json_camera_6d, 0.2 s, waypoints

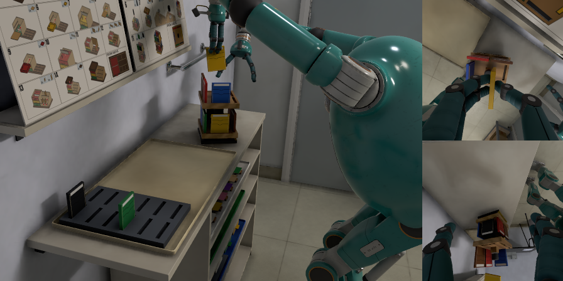R 102 -263 1709, -19 97 -17, 95 14 -27, 126, tips 0 -75 146, 12 74 147, -12 74 147. L 9 -315 1436, -8 92 39, -19 -40 90, 3, tips 0 10 145, 12 -10 146, -12 -10 146. Base. Camera 611, 3 -92 -40
{"right": {"position": [0.102, -0.263, 1.709], "rotation": [0.234, 0.212, 0.949, 0.953, 0.141, -0.267], "gripper": 0.126, "thumb": [0.000, -0.075, 0.146], "index": [0.012, 0.074, 0.147], "middle": [-0.012, 0.074, 0.147]}, "left": {"position": [0.009, -0.315, 1.436], "rotation": [-0.978, 0.003, -0.210, -0.194, -0.397, 0.897], "gripper": 0.003, "thumb": [0.000, 0.010, 0.145], "index": [0.012, -0.010, 0.146], "middle": [-0.012, -0.010, 0.146]}, "base": [0.000, 0.000, 0.000]}

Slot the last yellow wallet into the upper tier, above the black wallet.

{"right": {"position": [0.102, -0.264, 1.709], "rotation": [0.233, 0.211, 0.949, 0.953, 0.143, -0.266], "gripper": 0.126, "thumb": [0.000, -0.075, 0.146], "index": [0.012, 0.074, 0.147], "middle": [-0.012, 0.074, 0.147]}, "left": {"position": [0.017, -0.294, 1.490], "rotation": [-0.976, -0.099, -0.194, -0.144, -0.375, 0.916], "gripper": 0.000, "thumb": [0.000, -0.003, 0.138], "index": [0.012, 0.001, 0.141], "middle": [-0.012, 0.001, 0.141]}, "base": [0.000, 0.000, 0.000]}
